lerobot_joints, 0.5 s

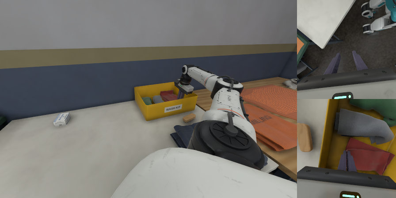R joints 94 104 -90 51 89 -84 -104, 192 -824 41, 12 -10 -99, 77 -62 15, 4. L joints 97 72 -59 118 108 -112 -39, 365 315 222, 15 -10 -98, -99 -1 -15, 51. Torso joints 285. Base. Head -66 29. Camera 107 -83 461, 36 -80 -48, -91 -41 0
{"right_j1.pos": 93.6, "right_j2.pos": 103.6, "right_j3.pos": -90.0, "right_j4.pos": 50.5, "right_j5.pos": 89.3, "right_j6.pos": -83.6, "right_j7.pos": -104.1, "right_grip.pos": 3, "left_j1.pos": 96.6, "left_j2.pos": 72.0, "left_j3.pos": -58.5, "left_j4.pos": 118.1, "left_j5.pos": 108.4, "left_j6.pos": -111.7, "left_j7.pos": -38.7, "left_grip.pos": 40, "t1.pos": 285.1, "forward.pos": 0.0, "left.pos": 0.0, "turn_left.pos": 0.0, "pan.pos": -65.9, "tilt.pos": 28.6}

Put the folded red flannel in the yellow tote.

{"right_j1.pos": 93.0, "right_j2.pos": 101.1, "right_j3.pos": -88.0, "right_j4.pos": 50.5, "right_j5.pos": 87.7, "right_j6.pos": -85.0, "right_j7.pos": -98.1, "right_grip.pos": 0, "left_j1.pos": 96.6, "left_j2.pos": 72.1, "left_j3.pos": -58.5, "left_j4.pos": 118.2, "left_j5.pos": 108.4, "left_j6.pos": -111.6, "left_j7.pos": -38.7, "left_grip.pos": 40, "t1.pos": 285.2, "forward.pos": 0.0, "left.pos": 0.0, "turn_left.pos": 0.0, "pan.pos": -65.9, "tilt.pos": 28.6}
